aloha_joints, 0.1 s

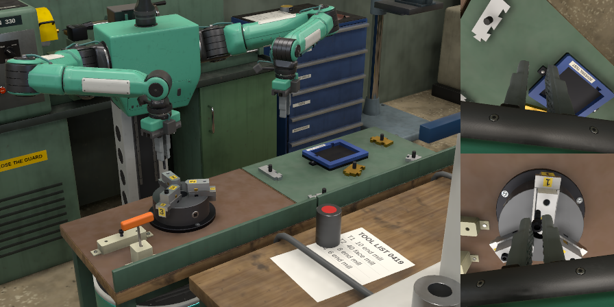R joints 106 37 -102 100 -78 86 -141, 590 -163 172, 1 0 -100, -38 93 0, 12. L joints 113 60 -106 117 -78 89 -88, 501 293 183, -1 0 -100, -59 81 0, 20. Torso joints 638. Camera 2175 -732 937, -82 40 -42, 45 89 -3
[1.979, 1.045, -1.853, 2.046, -1.355, 1.547, -1.539, 0.18, 1.848, 0.654, -1.774, 1.747, -1.368, 1.496, -2.462, 0.11, 0.638]

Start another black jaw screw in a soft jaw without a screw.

[1.979, 1.045, -1.853, 2.046, -1.355, 1.547, -1.539, 0.18, 1.831, 0.639, -1.756, 1.766, -1.378, 1.498, -2.620, 0.08, 0.638]
